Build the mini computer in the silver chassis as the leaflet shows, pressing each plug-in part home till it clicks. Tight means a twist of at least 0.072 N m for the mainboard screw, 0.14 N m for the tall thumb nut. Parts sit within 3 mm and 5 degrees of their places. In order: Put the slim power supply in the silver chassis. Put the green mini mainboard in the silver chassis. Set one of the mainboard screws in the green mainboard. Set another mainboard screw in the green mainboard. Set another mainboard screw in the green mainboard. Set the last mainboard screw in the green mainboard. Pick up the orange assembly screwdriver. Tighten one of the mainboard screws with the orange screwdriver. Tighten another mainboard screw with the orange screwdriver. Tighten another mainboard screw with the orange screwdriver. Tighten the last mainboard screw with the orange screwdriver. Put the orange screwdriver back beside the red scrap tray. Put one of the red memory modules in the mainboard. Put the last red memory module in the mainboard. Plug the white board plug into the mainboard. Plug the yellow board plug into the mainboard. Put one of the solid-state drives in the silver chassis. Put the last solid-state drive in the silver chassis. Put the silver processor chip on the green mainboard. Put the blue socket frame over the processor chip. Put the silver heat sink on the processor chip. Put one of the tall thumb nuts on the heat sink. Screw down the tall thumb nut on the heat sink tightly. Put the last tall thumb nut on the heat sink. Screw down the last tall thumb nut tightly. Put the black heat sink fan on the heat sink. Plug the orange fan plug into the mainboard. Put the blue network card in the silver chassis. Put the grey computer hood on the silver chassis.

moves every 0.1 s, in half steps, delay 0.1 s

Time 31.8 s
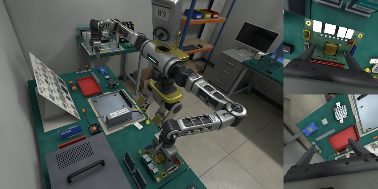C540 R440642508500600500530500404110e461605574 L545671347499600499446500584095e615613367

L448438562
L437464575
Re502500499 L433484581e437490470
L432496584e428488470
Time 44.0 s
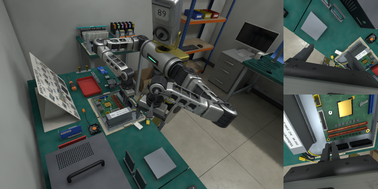C540 R499682435500600501447499585008e451615487 L528642368500600500412500547106e597607358

R500520500
hold
hold
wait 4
R500506500
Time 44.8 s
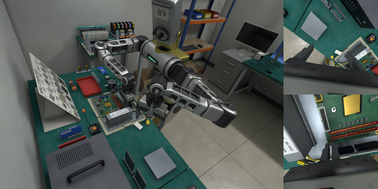C540 R499685435500600500447500584008e451616487 L528642368500600500412500547106e597607358

R497508499
R497506499
R500502500
hold
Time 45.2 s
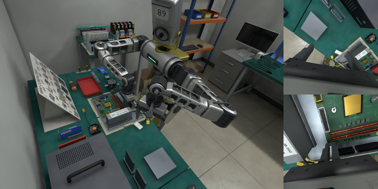C540 R499686435500600500447500585008e451617487 L528642368500600500412500547106e597607358

hold
R500504500
R500510500
R500512500
R500508500
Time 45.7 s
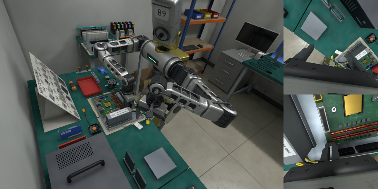C540 R499688435500600500446500584008e451618486 L528642368500600500412500547106e597607358

R500504500
hold
hold
R500502500500500500510
R500502500500500500507
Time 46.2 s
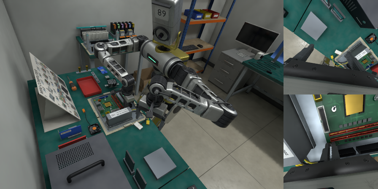C540 R499688435500600500446500584010e451618486 L528642368500600500412500547106e597607358

hold
hold
R500492500
R500472500
R497454503
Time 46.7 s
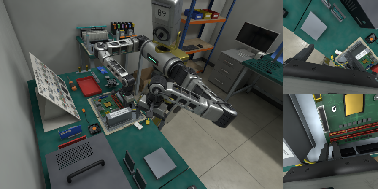C540 R499687435500600500446500584015e451617487 L528642368500600500412500547106e597607358

R491450508e490466513
R485458520e487468525
R476472530
R466488543500500500505
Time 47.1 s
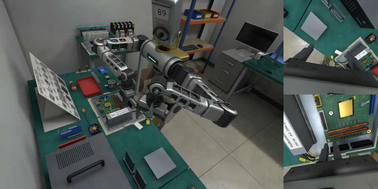C540 R496677438500600500446500584015e448611492 L528642368500600500412500547106e597607358

R456498554
R447506564
R439508576
R433508583
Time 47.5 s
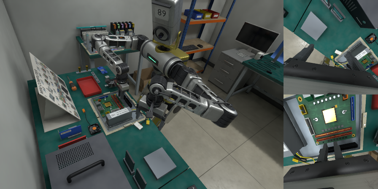C540 R486677450500600500446500584020e442610510 L528642368499600500412500547106e597607358

R430508585 L500500500
R432510584
R432510584e512496619
R432508586
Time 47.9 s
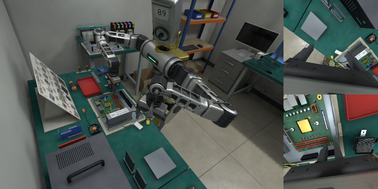C540 R471679468500600500446500584020e442611537 L528642368499600500412500547106e597607358

R432508584
R432510584
R432508584
R432508586
